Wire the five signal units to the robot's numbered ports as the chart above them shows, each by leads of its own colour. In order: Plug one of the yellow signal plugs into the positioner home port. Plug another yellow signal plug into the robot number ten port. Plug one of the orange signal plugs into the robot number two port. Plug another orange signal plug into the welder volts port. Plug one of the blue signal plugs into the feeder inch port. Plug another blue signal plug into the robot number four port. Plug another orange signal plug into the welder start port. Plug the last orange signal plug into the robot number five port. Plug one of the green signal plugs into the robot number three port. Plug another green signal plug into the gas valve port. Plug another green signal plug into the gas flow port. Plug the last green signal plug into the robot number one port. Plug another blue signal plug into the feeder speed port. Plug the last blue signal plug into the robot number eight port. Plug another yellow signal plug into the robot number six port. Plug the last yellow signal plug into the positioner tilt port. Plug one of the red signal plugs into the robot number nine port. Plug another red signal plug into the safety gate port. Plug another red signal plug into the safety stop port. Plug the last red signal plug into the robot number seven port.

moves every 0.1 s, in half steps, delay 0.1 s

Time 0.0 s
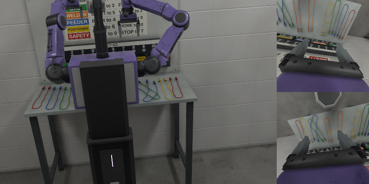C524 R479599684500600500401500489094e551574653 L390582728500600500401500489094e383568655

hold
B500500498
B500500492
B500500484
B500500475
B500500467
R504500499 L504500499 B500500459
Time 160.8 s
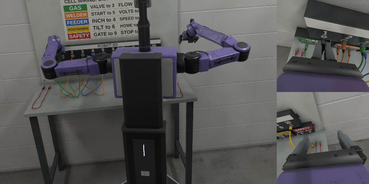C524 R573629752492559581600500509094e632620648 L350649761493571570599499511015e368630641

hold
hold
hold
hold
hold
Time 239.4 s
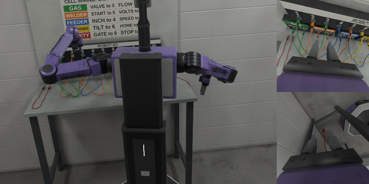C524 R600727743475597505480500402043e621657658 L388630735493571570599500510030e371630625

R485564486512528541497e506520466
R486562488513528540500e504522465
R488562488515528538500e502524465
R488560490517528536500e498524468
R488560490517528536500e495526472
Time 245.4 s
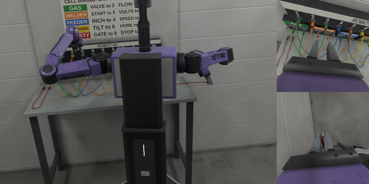C524 R617706754549587511521500402014e619631674 L388630735493571570599500510030e371630625

R476424523507464472500
R464428523508462476500
R453432521509458480500
R441434521507456484500
R430434519506452489500
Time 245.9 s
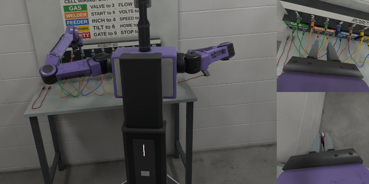C524 R610692759557577529546500411014e620624674 L388630735493571570599500510030e371630625

R422436520506450491500
R418438519507450493500
R418442517507450493500
R418448517505452495500
R415458514505452495500
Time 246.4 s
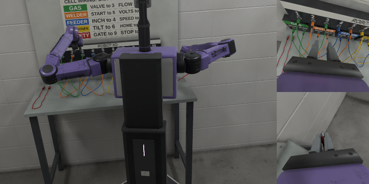C524 R594680763547572550573500432014e620619672 L387630735493571570599500510030e371630625

R412464510504452497500
R408474507504452497500
R403480506502452500500e497504505
R399488502502450500500
R394492501500448500500
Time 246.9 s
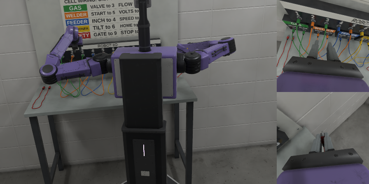C524 R576674764530570565591499459014e620618673 L387630735493571570599500510030e371630625

R394494501500450502500
R396492499500452502500
R394492499500456502500
R389494496500458500500
R387496494500464500500
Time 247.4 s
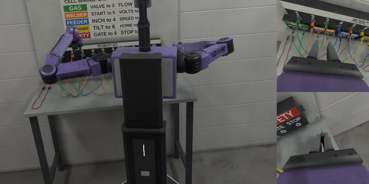C524 R555673764508570571599500490014e617618676 L388630735493571570599500510030e371630625

R387496494500470500500
R393496495500476500500
R398498500500480500500
R408504509500484502500
R418510521500488502500
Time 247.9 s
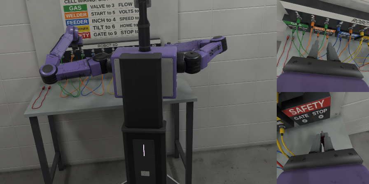C524 R536673764496570571600499506014e611618683 L387630735493571570599500510030e371630625

R433516535500492502500
R446520547500494500500
R455522555
R462524558
R468522557
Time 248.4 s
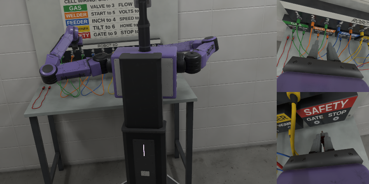C524 R523677773493571570599500511014e598621692 L387630735493571570599500510030e371630625

R475518549
R484512533
hold
hold
hold
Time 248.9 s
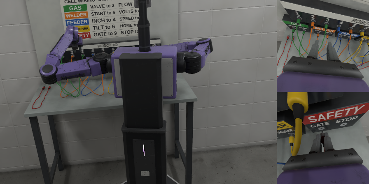C524 R519679779492570571599500511014e592623695 L387630735493571570599500510030e371630625

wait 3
R497500505498500500500
R496498511496500499500
R495498515
R497498519
R498500521
